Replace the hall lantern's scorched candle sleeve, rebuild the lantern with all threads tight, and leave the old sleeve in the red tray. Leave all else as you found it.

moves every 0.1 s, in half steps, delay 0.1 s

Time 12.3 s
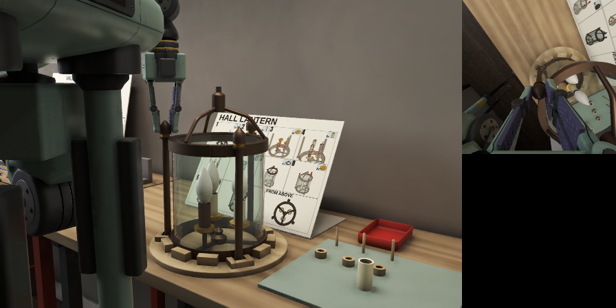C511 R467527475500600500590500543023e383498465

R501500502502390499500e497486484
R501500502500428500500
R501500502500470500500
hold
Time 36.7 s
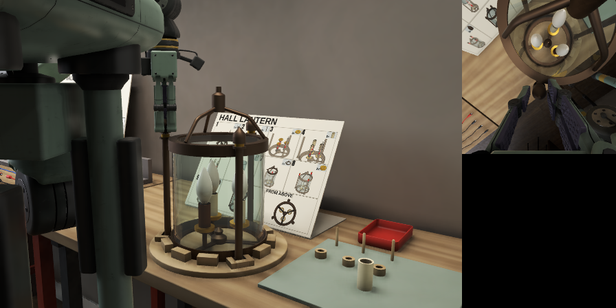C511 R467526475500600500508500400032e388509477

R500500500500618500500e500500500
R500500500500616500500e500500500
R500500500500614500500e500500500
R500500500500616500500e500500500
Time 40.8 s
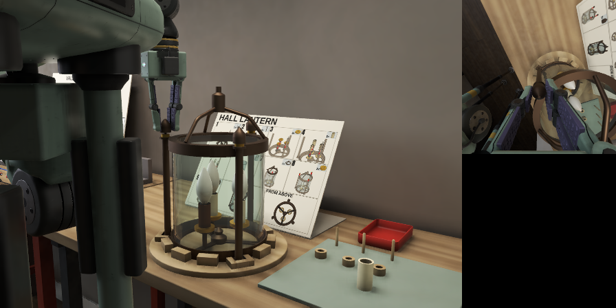C511 R467526475500600500581500558023e383497464

R500498500500442500500
R500496500500480500500
R500496500
R500496500
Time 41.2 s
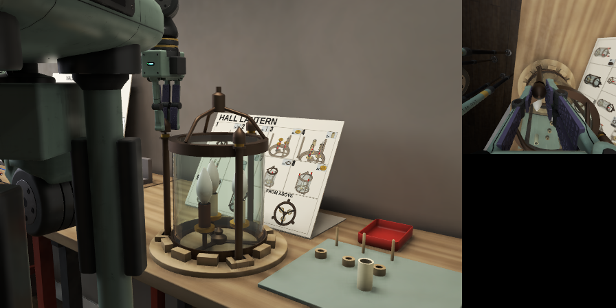C511 R467526475500600500547500588023e383494461

hold
hold
hold
R501482502500506500500
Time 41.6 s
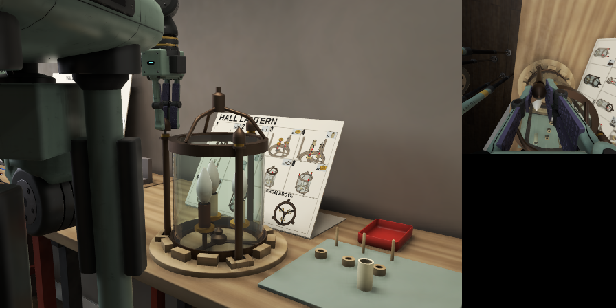C511 R467525475500600500547500588023e383494461

R498464509500514500500
R491458532500526500500
R480468560500538500500e512528540
R472494589500552500500e507550552
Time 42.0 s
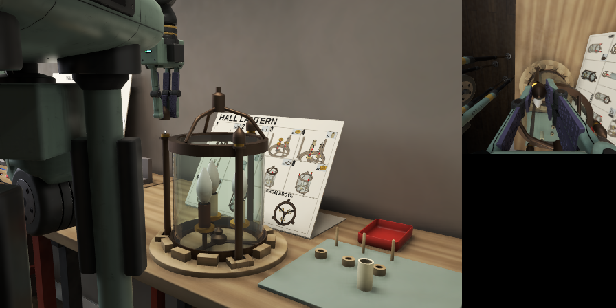C511 R466518479500600500558500581023e384494463

R465524610502564499500e501554546
R467560608502568501500e490560536
R469582592502568501500e481552520
R472600583502570501500e474542505
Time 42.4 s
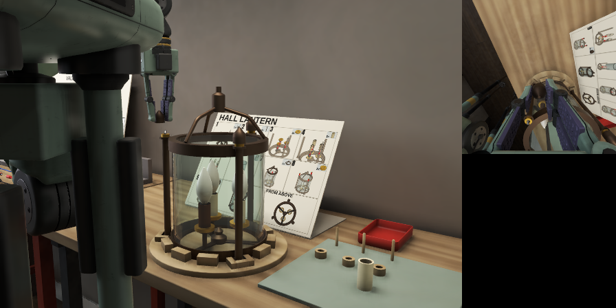C511 R459525500500600499588500548023e385505472

R473608579502570499500e474542503
R474608576502568499500e476542505
R474608576502570499500e482548511
R475608578502570499500e488540510
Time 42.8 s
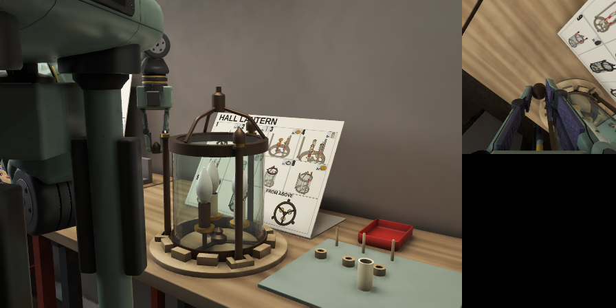C511 R454547516500600499600500500023e380514474

R477606578502570499500e494548514
R477604578504570499500e497558520
R477606578504570499500e501548518
R476602576502566499500e504536515
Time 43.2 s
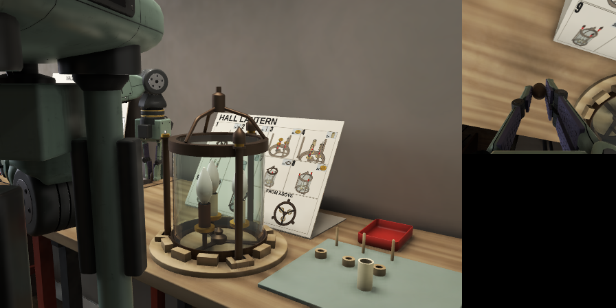C511 R449569532500600499588500452023e379525478

R478592569502560499500
R487570548502544499500
R493548525502524499500
R496530509502510499500
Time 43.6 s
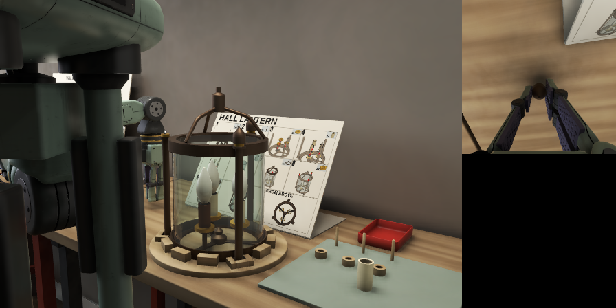C511 R446586544500600499565499424023e381533482

R499520502
hold
hold
hold
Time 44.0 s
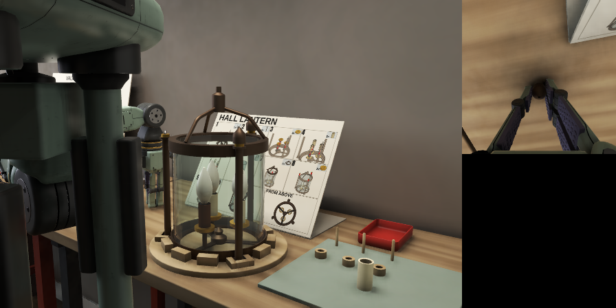C511 R445589545500600500563500422023e381535482

R500500500500500500515
hold
hold
hold
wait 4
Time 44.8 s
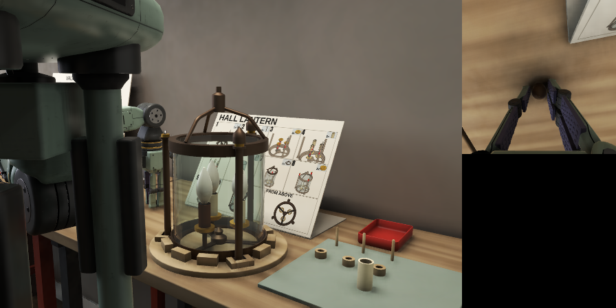C511 R445589545500600500563500422035e381535482

hold
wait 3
R500478500500500500503
R501458498500502500500
R501452489502510499500
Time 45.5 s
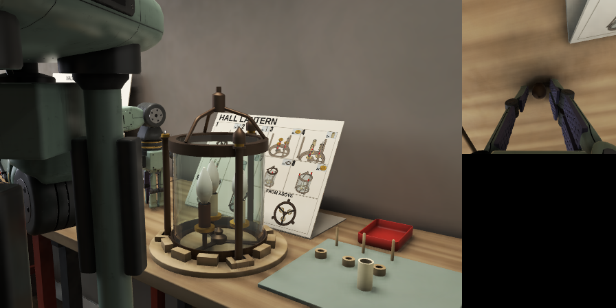C511 R445588545500600500563500422039e381535482

R503458476500524500500
R506450448500548500500
R509436422500570500500
R507426402500582500500e469456459
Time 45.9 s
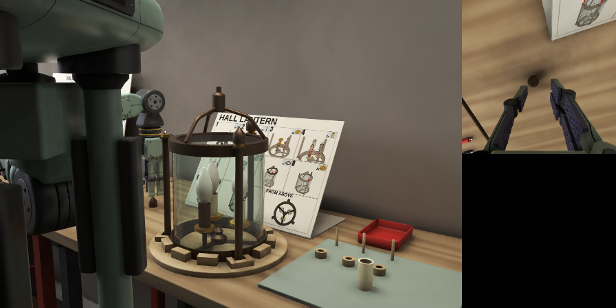C511 R446578540500600500548500412041e379530480

R507428396498586501500e470450455
R507432390498590501500
R507436390498590501500e473468458
R506440386498590501500e474466455
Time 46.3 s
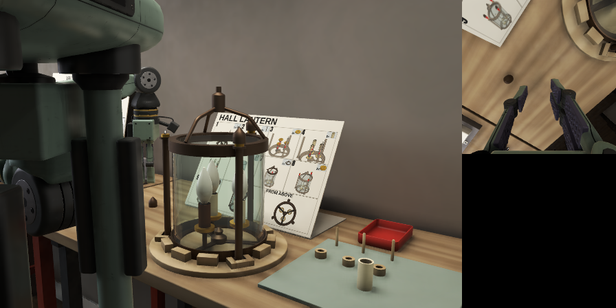C511 R448563519500600501490501401041e373522471

R506444384498590501500e480482466
R503450380498590501500e479482462
R501456381496588501500e482484466
R503456376496590501500e485476463
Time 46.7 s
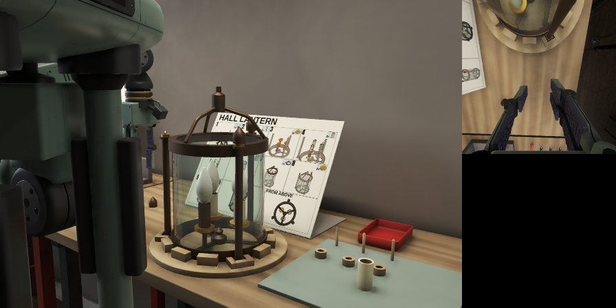C511 R448552495501600502433502426041e368517462

R507460375496590501500e491486478
R513462380498588501500e503498503
R519462380498590501500e520506532
R533462384496588501500e542494552
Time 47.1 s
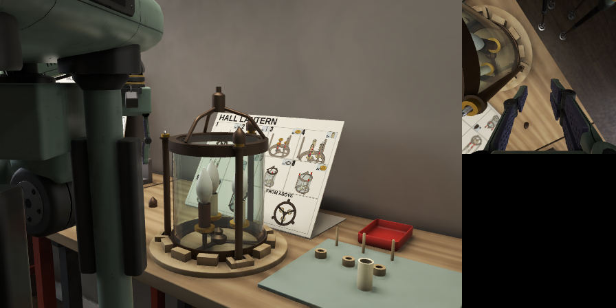C511 R450543469500600502402501481041e366514458

R547460390496588501500e569474565
R568454405496590501500e600456577
R588450424496592501500e627444579
R604450449496590501500e649448573
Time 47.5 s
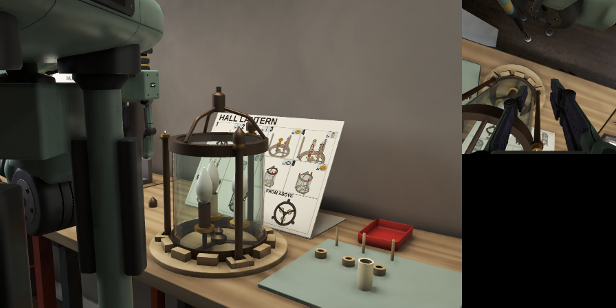C511 R458535447500600502410499543041e379509470

R612452469496588501500e656458563
R621454486498590499500e664474554
R624458497498590499500e661488545
R621466508499586498500e653502532
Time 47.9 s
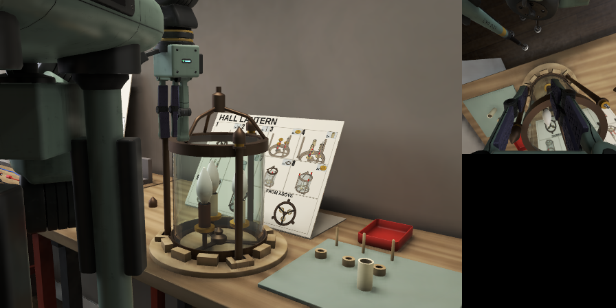C511 R481524440499600501453499588041e410499483

R613474515499578498500e636512523
R586486517499560498500e600516513
R560494514499540498500e559508503
R529500508501520498500
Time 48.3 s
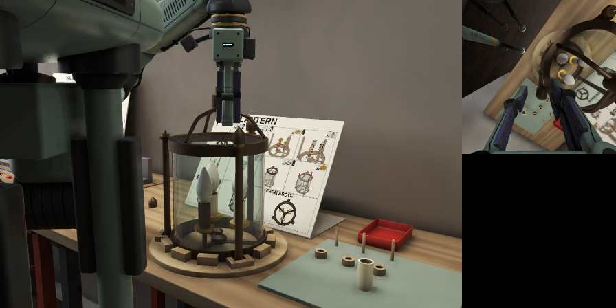C511 R503519442499600500506500600041e438501487

hold
hold
hold
R501520502500512500492
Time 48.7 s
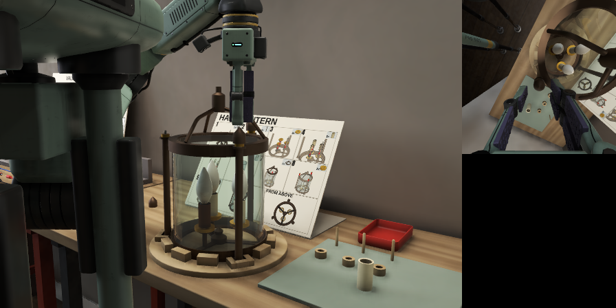C511 R506519443500600500515500599041e441501487

R501538502500522500500
R501542502500518500500
R500532500
R500516500
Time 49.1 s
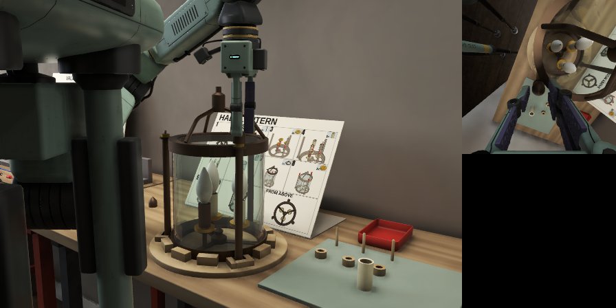C511 R506525443500600500525500597033e442506490

R500506500
hold
R500500500500500500486
hold
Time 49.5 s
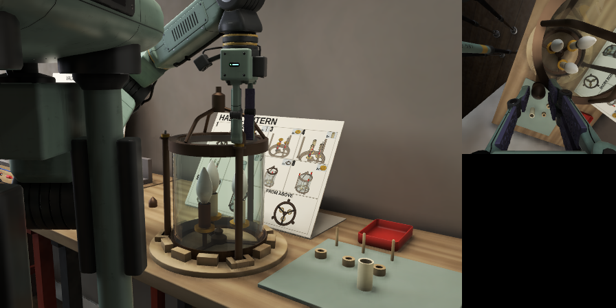C511 R506527443500600500525500597033e442507491

hold
hold
hold
hold
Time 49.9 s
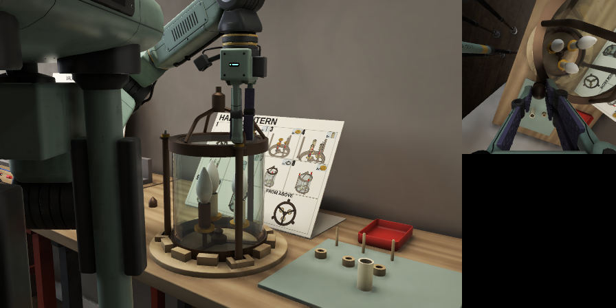C511 R506527443500600500526500597023e442507491

R501500502500500500495
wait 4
R501498502500454500500e471470486
R500498500500406500500
R500500500500384500500e449444469
R500500500500382500500e474472483
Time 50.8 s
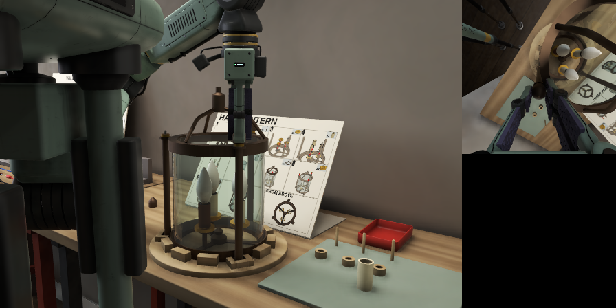C511 R506527443500600500495500600023e437502488

R500500500500382500500e492492494
R500498500500382500500e500502500
R500498500499384498500e501502502
R500498500499382498500e493494498
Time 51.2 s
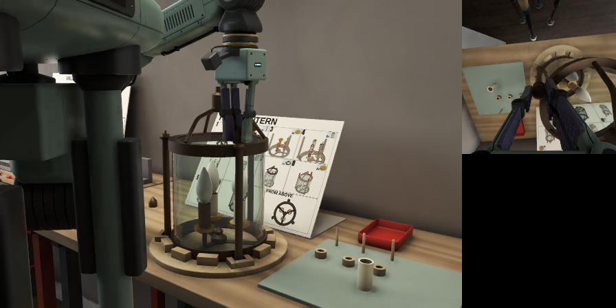C511 R506527443500600500422500563023e434498485

R500498500500384500500e492490494
R500500500500382500500e495496497
R500500500499382498500e500502500
R500498500499382498500e501502502
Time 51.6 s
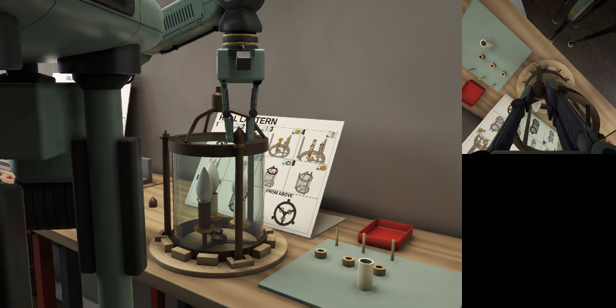C511 R506527443500600500401500484023e433497485

R500498500500382500500e501502502
R500498500502382499500e502502501
R500498500502382499500e502502501
R500500500500380500500e501502502
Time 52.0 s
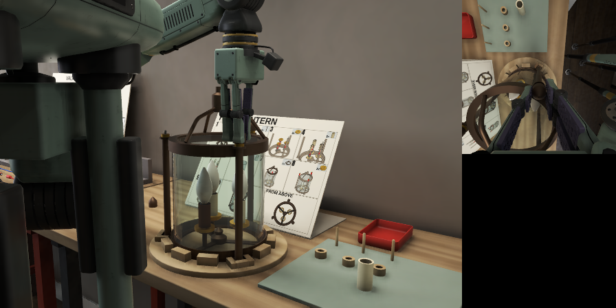C511 R506527443500600500445500416023e433498485

R500500500500384500500e500500500
R500500500502382499500e500502500
R500498500502382499500e502502501
R500498500502384499500e502502501
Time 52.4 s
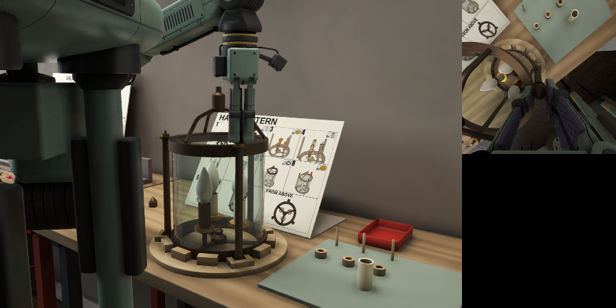C511 R506527443500600500527500404023e433498485

R500498500500382500500e497494497
R500500500500382500500e494490493
R500500500500384500500e496492495
R500500500500384500500e499498498
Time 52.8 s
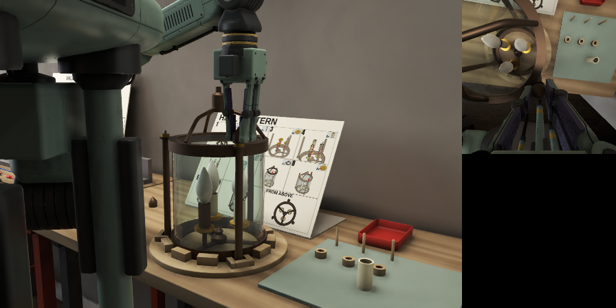C511 R506527443500600500589500455023e433497485

R501498502500384500500e502500499
R501498502500388500500e488484487
R501498502500430500500
hold
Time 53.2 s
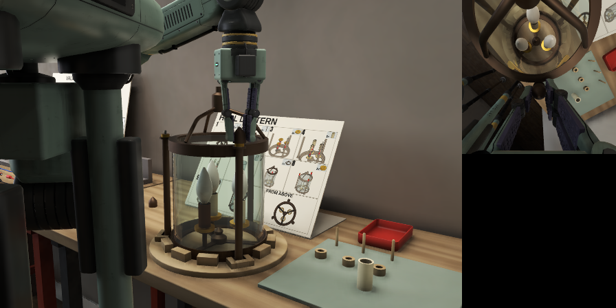C511 R506527443500600500594500535023e431496484

hold
hold
R500500500500500500510
R500500500500500500508
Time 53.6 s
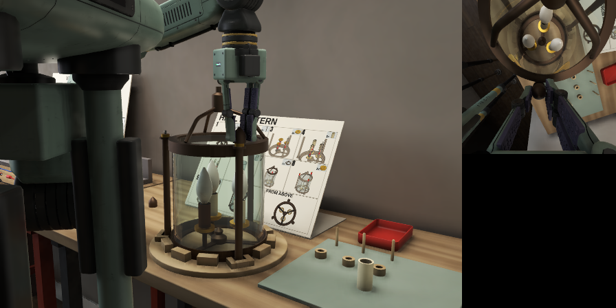C511 R506527443500600500589500546023e430495483

hold
hold
R500500500502526501500
R500500500502570501500e538540529
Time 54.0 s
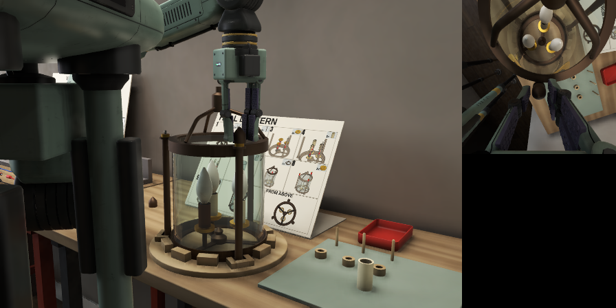C511 R506527443500600500589500545031e430494483

R500500500500604500500
R501500502498614501500
R500500500500618500500e542544523
R502500499500616500500e517514508
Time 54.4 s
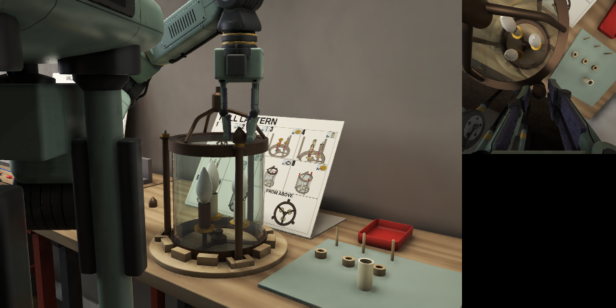C511 R506527443500600500597500474031e439505489

R500500500502616501500e502498499
R500500500501616502500e500500500
R500500500500618500500e512514505
R500500500500614500500e512514507
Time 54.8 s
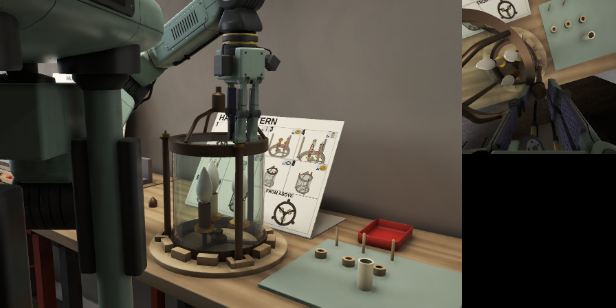C511 R506527443500600500546500411031e442507490

R500500500500618500500e507508504
R500500500500618500500e502500499
R500500500500618500500e500500500
R500500500500618500500e500500500
